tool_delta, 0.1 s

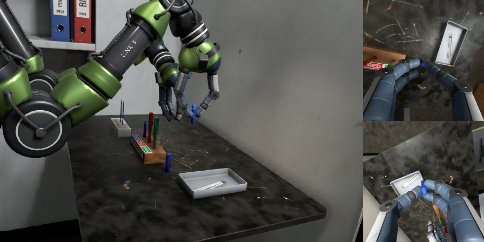R 44 162 633, 0 100 0, -99 0 -11, 0, tips 0 -9 145, 12 10 147, -12 6 145. L 3 234 834, 24 96 -12, 53 -23 -81, 14, tips 0 16 145, 12 -15 147, -12 -15 147. Base. Camera 1161, 3 29 96, 100 -9 0

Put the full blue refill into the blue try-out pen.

Rt500503499i500494497m500499500 L481446453488501504501t500501500i500500500m500500500 B500500500
